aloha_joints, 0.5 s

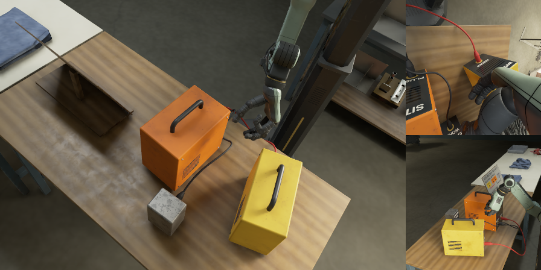R joints -94 7 135 0 -108 -109, 89 466 252, 52 65 -56, -76 5 -65, 48, tips 20 23 148, 30 90 150, 9 90 150, -13 48 79. Torso joints 712. Base. Camera 49 1135 1118, 14 -55 -83, -91 -40 12
[-1.647, 0.117, 2.350, -0.001, -1.889, -1.910, 0.42, 0.020, 0.023, 0.148, 0.030, 0.090, 0.150, 0.009, 0.090, 0.150, -0.013, 0.048, 0.079, 0.712, 0.000, 0.000, 0.000]

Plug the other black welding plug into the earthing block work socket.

[-1.650, 0.086, 2.383, 0.006, -1.888, -1.907, 0.42, 0.020, 0.023, 0.148, 0.031, 0.089, 0.150, 0.008, 0.090, 0.150, -0.013, 0.048, 0.080, 0.712, 0.000, 0.000, 0.000]
